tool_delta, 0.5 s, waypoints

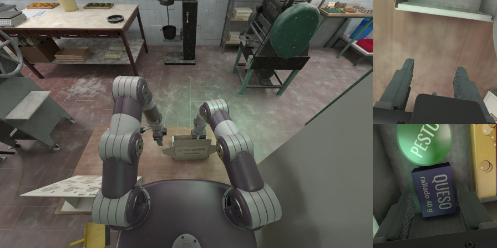R 81 874 465, 0 100 -5, -100 0 -5, 57. L -158 762 422, 0 100 1, 0 1 -100, 56. Base. Head 0 54. Camera 913, 0 81 58, 100 0 0

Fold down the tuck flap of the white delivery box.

R496488424500496487500 L559520377499501532471 B500500500 E499500
